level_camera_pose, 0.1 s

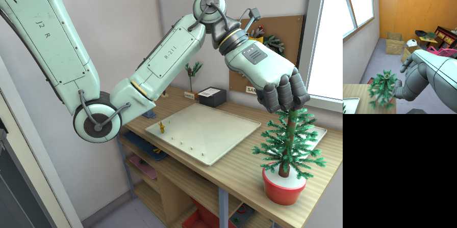R 222 220 427, 35 93 12, 33 0 -94, 16, tips 23 31 128, 23 80 130, 8 53 89, -13 49 79. Camera 521, -5 44 89, 99 12 0
R556555357535593512533500406016t500500500i500500500m500500500r500500500

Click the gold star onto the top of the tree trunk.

R555555357535593512533500406016t500500502i500501502m500500501r500500501
